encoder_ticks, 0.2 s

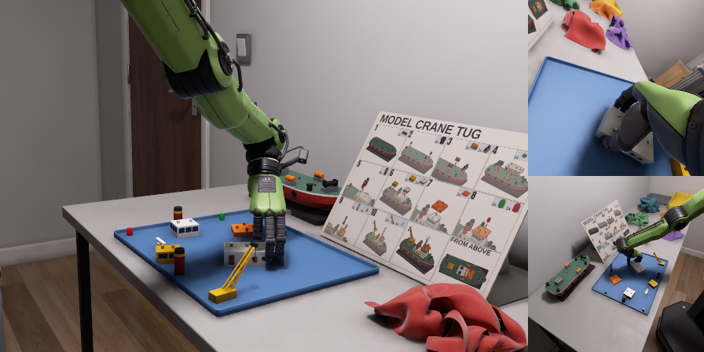R joints 35 18 28 -99 155, 413 -385 28, 0 0 -100, -99 -17 0, 50, tips 15 15 124, 24 79 125, 6 79 125, -10 40 63. Torso joints 870. Base. Camera -617 -469 397, 97 10 -22, 10 -99 2
2451,2250,2363,922,3815,50,15,15,124,24,79,125,6,79,125,-10,40,63,870,0,0,2048

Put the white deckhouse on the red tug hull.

2417,2255,2464,849,3809,35,19,57,110,22,56,120,5,58,118,-10,40,60,871,0,0,2048
